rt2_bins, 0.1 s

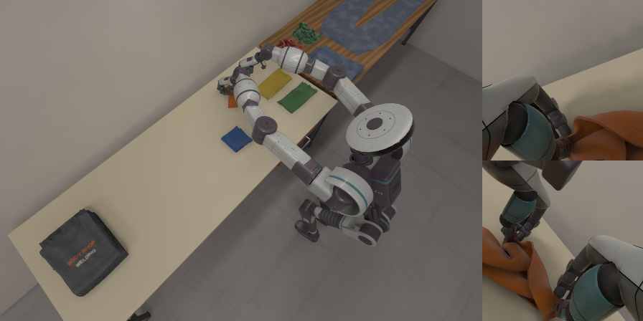R 1050 -204 864, 6 5 -100, 85 53 8, 0, tips 22 49 151, 30 70 154, 6 69 153. L 1060 -30 833, -2 0 -100, -94 -34 1, 3, tips 22 -49 151, 30 -71 153, 6 -72 153. Base. Camera 218 776 2178, 28 -33 -90, -73 -68 2

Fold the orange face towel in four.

0 128 128 128 128 128 128 255 128 128 128 128 128 128 128 128 128 128 128 131 128 128 128 255 128 128 128 128 128 128 128 128 128 128 128 128
